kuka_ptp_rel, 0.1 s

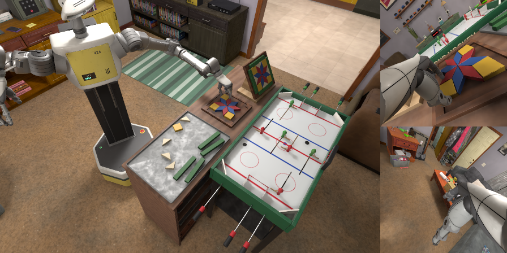R joints 90 115 -55 134 -85 89 -113, 376 -367 437, -1 0 -100, 91 -42 0, 104, tips 9 -10 133, 25 112 135, 7 113 135, -11 113 131. L joints -31 52 25 103 48 -42 15, 369 742 46, 17 7 -98, -91 -38 -18, 34, tips 13 -17 135, 16 -86 136, 7 -47 80, -11 -43 71. Torso joints 746. Base. Camera 1293 -21 1129, -56 30 -77, 46 89 0

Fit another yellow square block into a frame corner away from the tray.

L: PTP_REL {A1 -0.57, A2 1.02, A3 0.72, A4 1.19, A5 1.23, A6 -1.07, A7 0.48}
L: GRIP(34.5)
